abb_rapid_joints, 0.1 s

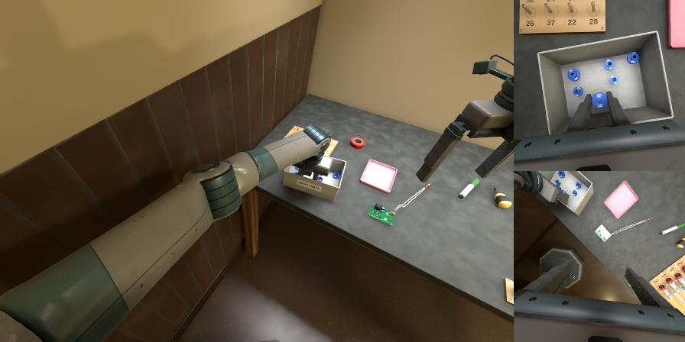R joints 120 81 -107 122 -80 98 -139, 437 -467 1139, 0 0 -100, 0 -100 0, 128. L joints 65 -21 -79 38 52 -70 30, 686 -249 842, 22 -13 -97, -50 -86 0, 36. Torso joints 789. Camera 135 -11 1514, 68 -6 -73, -9 -100 0
T_ROB_R: MoveAbsJ [119.6,80.8,-106.6,121.8,-79.5,98.2,-138.8], vmax, fine, tool0;
T_ROB_R: g_MoveTo 128.0;
T_ROB_L: MoveAbsJ [65.2,-21.0,-78.7,38.1,52.3,-70.4,29.9], vmax, fine, tool0;
T_ROB_L: g_MoveTo 35.8;
Set_torso [789.4];

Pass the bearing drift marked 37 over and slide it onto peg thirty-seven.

T_ROB_R: MoveAbsJ [119.6,80.7,-106.6,121.8,-79.5,98.2,-138.8], vmax, fine, tool0;
T_ROB_L: MoveAbsJ [66.2,-20.1,-78.2,40.9,52.5,-72.5,31.1], vmax, fine, tool0;
T_ROB_L: g_MoveTo 26.0;
